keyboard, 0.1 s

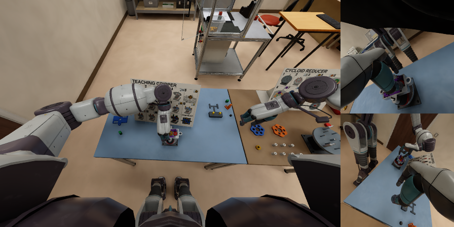R 400 528 245, 0 100 -1, -100 0 0, 21, tips 22 29 154, 22 86 155, 9 54 93. L -31 630 219, 8 99 -11, -8 12 99, 19, tips 21 -29 153, 23 -82 155, 9 -54 89. Base. Head 0 60. Camera 748, 0 87 50, 100 0 0

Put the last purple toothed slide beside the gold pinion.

L> z4 thumb 0 -1 0
